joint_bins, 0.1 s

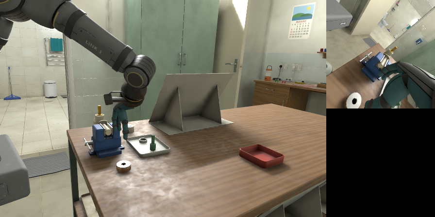R joints 23 25 -13 100 41 76 -130, 419 -122 117, 0 1 -100, 23 97 1, 60, tips 12 3 104, 20 76 105, 6 75 105. Torso joints 470. Base. Camera 92 -649 350, 66 71 -25, 74 -68 4

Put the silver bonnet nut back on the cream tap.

129 133 129 127 128 127 123 192 128 128 128 128 128 128 128 128 128 128 128 128 128
